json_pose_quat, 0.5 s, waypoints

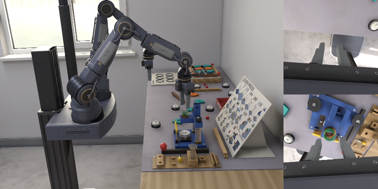R 543 -123 205, 0 0 -100, 40 -92 0, 43. L 367 276 227, 0 0 -100, 0 -100 0, 28. Base. Camera 406 -1514 772, -5 94 -34, 100 3 -5
{"right": {"position": [0.543, -0.123, 0.205], "rotation": [0.000, -0.979, -0.205, -0.001], "gripper": 0.043}, "left": {"position": [0.367, 0.276, 0.227], "rotation": [0.002, 1.000, 0.000, -0.001], "gripper": 0.028}, "base": [0.000, 0.000, 0.000]}

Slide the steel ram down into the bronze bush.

{"right": {"position": [0.555, -0.320, 0.160], "rotation": [-0.002, -0.995, -0.097, 0.001], "gripper": 0.050}, "left": {"position": [0.367, 0.275, 0.227]}}
